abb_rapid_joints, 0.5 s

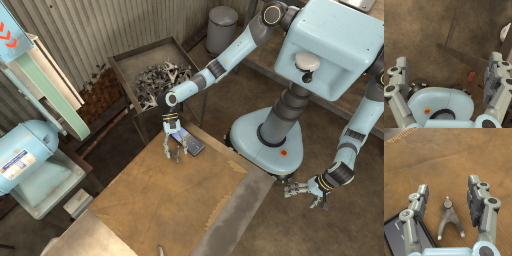R joints 38 22 74 -115 73 -58, 672 -267 87, 52 64 -57, 78 -63 0, 59. L joints 12 11 114 21 -94 -154, 490 247 1, 38 -18 -91, 26 -92 29, 104. Torso joints 275. Camera 1019 20 1067, -43 -28 -86, -60 80 4
T_ROB_R: MoveAbsJ [38.0,22.0,74.1,-114.5,73.3,-57.8], vmax, fine, tool0;
T_ROB_R: g_MoveTo 58.6;
T_ROB_L: MoveAbsJ [11.8,11.3,114.1,21.2,-93.8,-153.9], vmax, fine, tool0;
T_ROB_L: g_MoveTo 104.0;
Set_torso [275.1];

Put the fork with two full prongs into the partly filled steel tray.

T_ROB_R: MoveAbsJ [38.2,22.1,73.1,-112.9,75.2,-60.7], vmax, fine, tool0;
